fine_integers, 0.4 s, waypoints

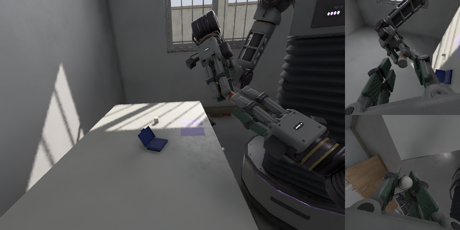R 561 -194 242, 42 54 -73, -88 2 -48, 21. L 576 -129 222, -21 -93 30, -52 -16 -84, 46. Camera 947 17 358, -63 -67 -39, -72 70 -5
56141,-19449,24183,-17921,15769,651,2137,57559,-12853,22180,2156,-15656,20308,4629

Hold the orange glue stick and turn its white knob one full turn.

56150,-19424,24195,-17923,15765,644,1185,57306,-13986,22521,2062,-15695,20366,4629
